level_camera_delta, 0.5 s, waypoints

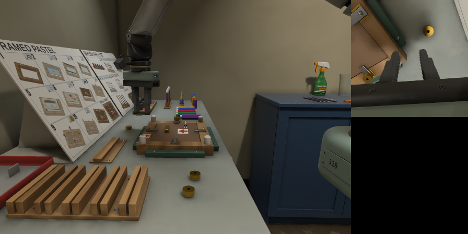R -109 148 728, 0 100 0, -88 0 48, 33. Base. Camera 219, 0 23 97, 100 0 0

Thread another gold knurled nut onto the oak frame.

R456519497500375500500
